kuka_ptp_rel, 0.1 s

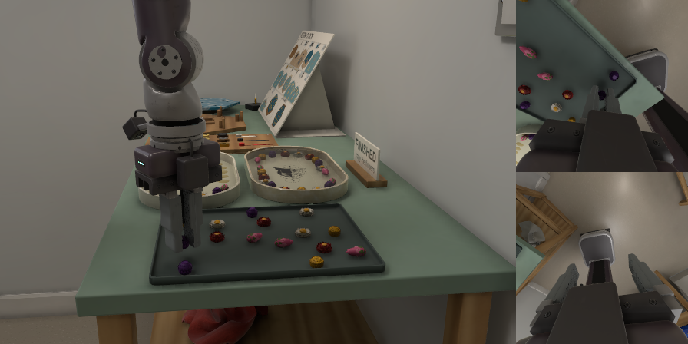R joints -17 13 17 126 0 24 17, 334 -106 234, 0 0 -100, 0 -100 0, 94. L joints 23 29 60 83 0 7 -50, 345 309 35, 1 0 -100, -46 -89 -1, 15. Torso joints 813. Base. Camera 708 -193 304, -43 86 -28, 89 45 -1

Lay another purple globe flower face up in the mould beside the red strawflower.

L: PTP_REL {A1 2.29, A2 -1.51, A3 0.23, A4 1.48, A5 0.25, A6 -0.26, A7 -2.80}
L: GRIP(14.3)
